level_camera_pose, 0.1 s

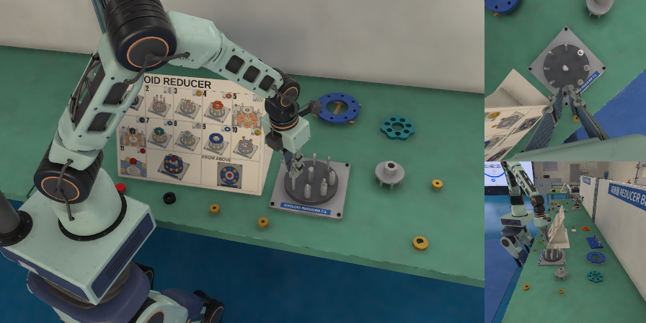R 54 904 803, 11 99 11, 70 0 -71, 14. Base. Camera 1024, -6 74 67, 100 8 0
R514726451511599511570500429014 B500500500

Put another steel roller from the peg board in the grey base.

R513728451511599511570500428000
